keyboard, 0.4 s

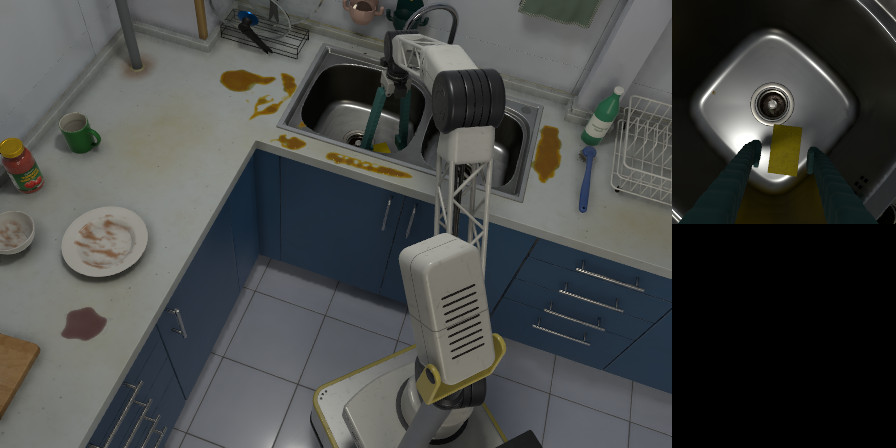R 265 1547 1387, 0 100 0, 96 0 30, 92. Camera 2258, 6 82 57, 100 -7 0

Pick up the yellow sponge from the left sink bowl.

> a1 f40 x40
